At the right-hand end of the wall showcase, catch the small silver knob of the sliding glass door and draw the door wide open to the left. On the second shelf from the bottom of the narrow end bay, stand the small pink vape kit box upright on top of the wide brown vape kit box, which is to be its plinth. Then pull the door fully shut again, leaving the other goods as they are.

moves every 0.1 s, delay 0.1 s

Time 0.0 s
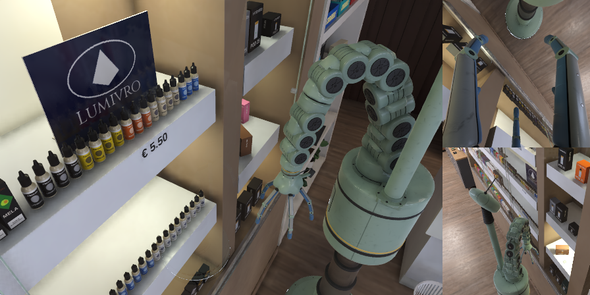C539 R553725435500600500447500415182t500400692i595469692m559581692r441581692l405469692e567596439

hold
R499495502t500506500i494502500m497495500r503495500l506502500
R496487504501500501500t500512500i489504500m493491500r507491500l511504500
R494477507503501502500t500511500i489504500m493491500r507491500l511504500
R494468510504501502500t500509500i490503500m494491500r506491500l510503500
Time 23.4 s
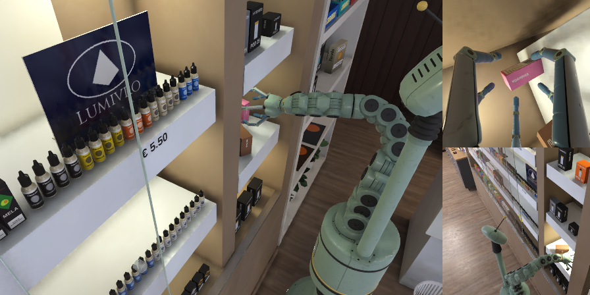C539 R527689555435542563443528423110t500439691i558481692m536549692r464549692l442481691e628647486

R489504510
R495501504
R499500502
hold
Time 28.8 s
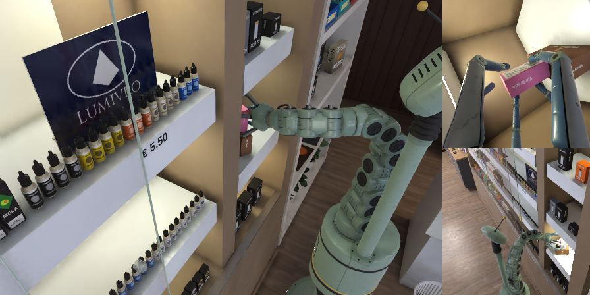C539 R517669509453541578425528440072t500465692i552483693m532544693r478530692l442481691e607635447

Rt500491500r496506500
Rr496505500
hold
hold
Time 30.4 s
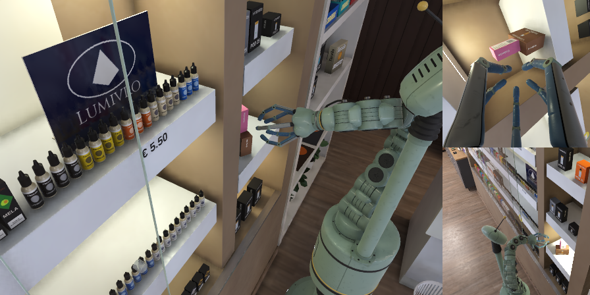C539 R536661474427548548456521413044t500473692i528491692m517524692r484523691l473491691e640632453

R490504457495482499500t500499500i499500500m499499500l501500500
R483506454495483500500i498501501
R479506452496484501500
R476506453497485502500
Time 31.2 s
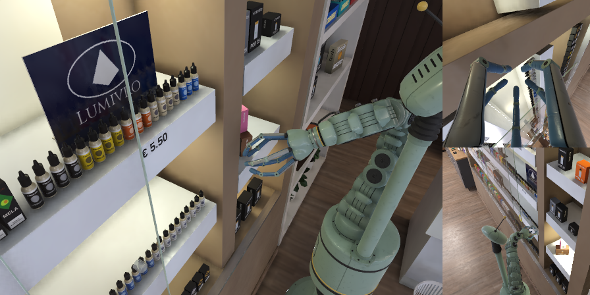C539 R520664433414550509497512401042t500473691i526492691m516522691r484522691l474492691e633632454

R479498450497489505500e481501486
R478498450497489505500
R478497451496489505500
R476497452496489506500
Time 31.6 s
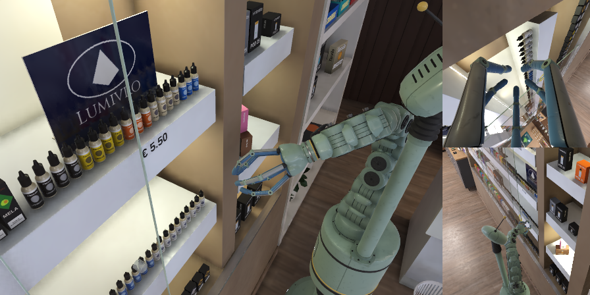C539 R511663411411545494511508401042t500473691i526492691m516522691r484522691l474492691e624632448

R474498452496489507500
R473497454496488507500
R471499455496488507500
R468501456495488507500
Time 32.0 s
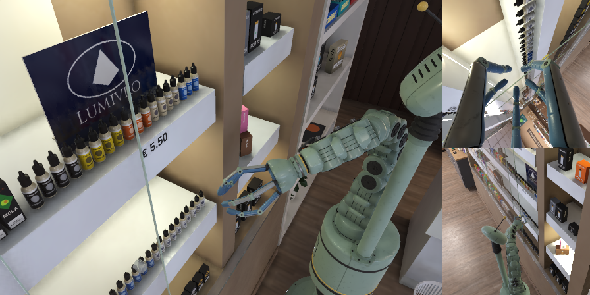C539 R500661391410538478526505403042t500473691i526492691m516522691r484522691l474492691e614633440

R468501456495488508500
R467501457495488508500
R466501457495489508500
R466501457494491507500
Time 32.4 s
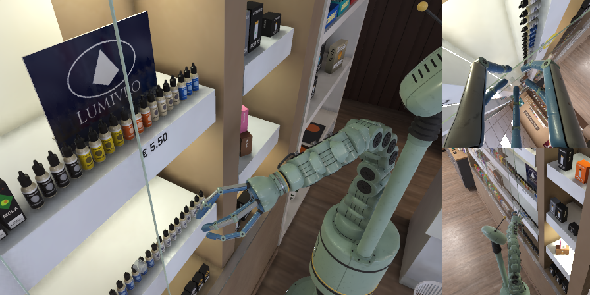C539 R486661371412528462540502408042t500473691i526492691m516522691r484522691l474492691e600637433

R468500456494494507500
R473498459495499506500
R478497463496503505500
R486496469496506504500
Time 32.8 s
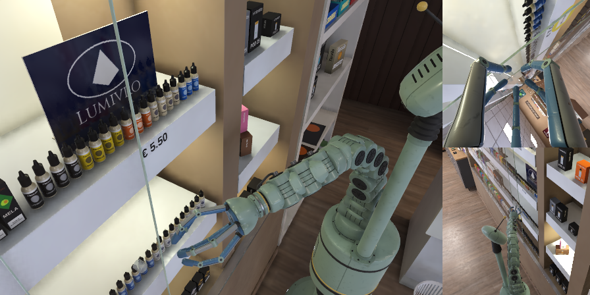C539 R473660353412520456545500411042t500473691i526492691m516522691r484522691l474492691e586644421

R491497475497509504500
R494496480497512504500
R495497482497513504500
R495497484497513505500
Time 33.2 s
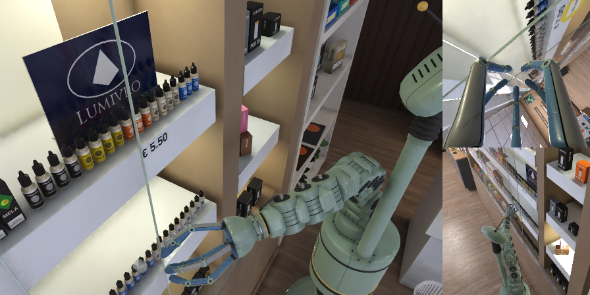C539 R469658344407515468532498405042t500473691i526492691m516522691r484522691l474492691e585649403

R495499486498514505500
R494498489498513506500e491526470
R493500492498511506500e488526475
R492499495499509507500e485528479
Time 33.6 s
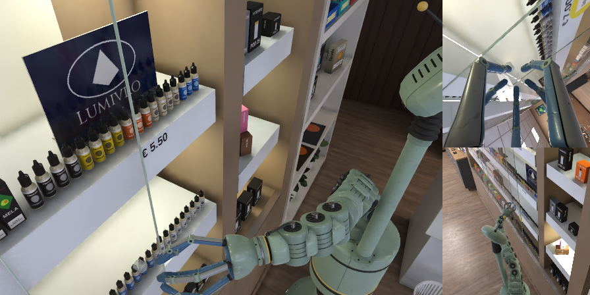C539 R467657340402508485515497401042t500473691i526492691m516522691r484522691l474492691e582659389

R491500497500508507500
R489500500499507507500
R486501503499507508500
R484502506500505507500
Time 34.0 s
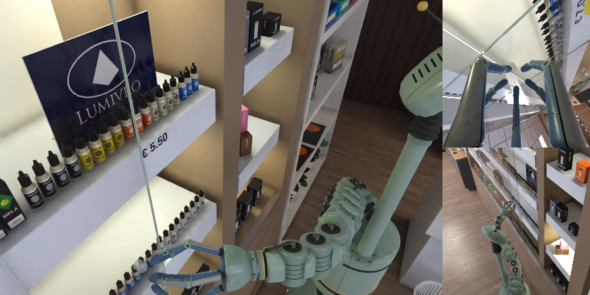C539 R463657339400500495505496400042t500473691i526492691m516522691r484522691l474492691e575670382

R486501507500503506500
R493499505
hold
R500500500
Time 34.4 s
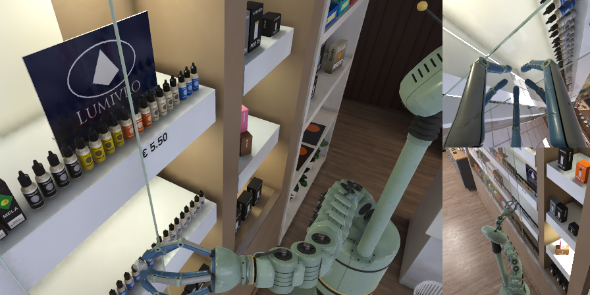C539 R458657341400494499502497400042t500473691i526492691m516522691r484522691l474492691e569679380

R499500501
hold
R499500500t500504500i495502500m497497500r503496500l504501500
R498500501
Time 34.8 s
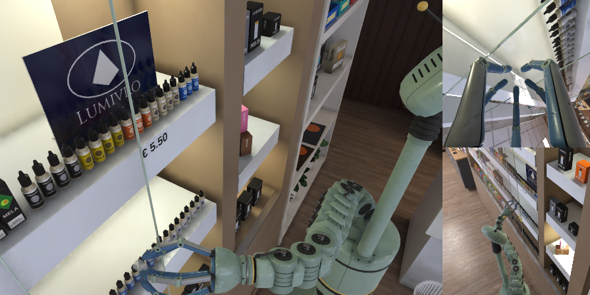C539 R458657341400493499502497400042t500473691i526492691m516522691r484522691l474492691e569679380

R497500501t500504500m497496500l504501500
R497500501t500504500i495502500m497496500r503496500l504501500
R497501500t500504500i495502500l504501500
R498501500t500504500m497496500r503496500l504501500
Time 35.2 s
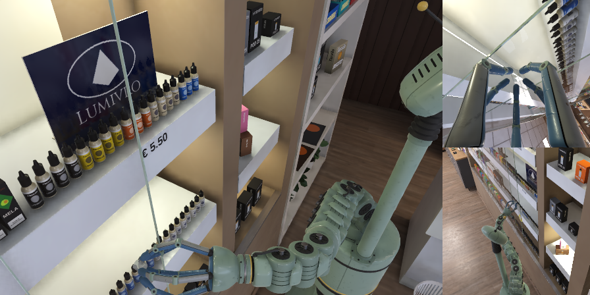C539 R457657342400493499501497400029t500479691i519494691m512517691r488517691l480493691e568679380

R499501501t500504500i495502500m497496500r503496500l504501500
R499500502t500504500i495502500r503496500l504501500
Rt500499500m500501500r500499500l504501500
Ri500500499l504501501
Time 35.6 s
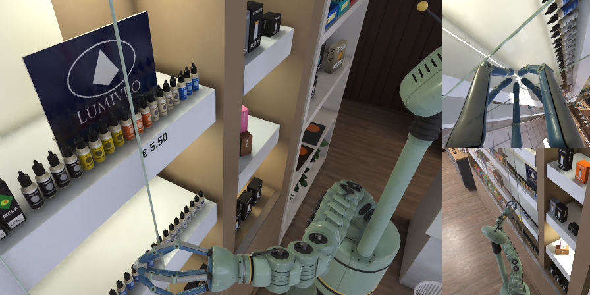C539 R457657342400493499502497400023t500482692i515495692m510514692r490514692l484495691e568679381

Ri500500499l504501500
Rt500509497i487504495m493490496r508489495l510503496
Rt500525490i465511483m479472484r521471483l531510483
Rt500534483i452516471m471460473r529460472l544514472
R499500501t500534482i451516469m471460471r530459470l546515470
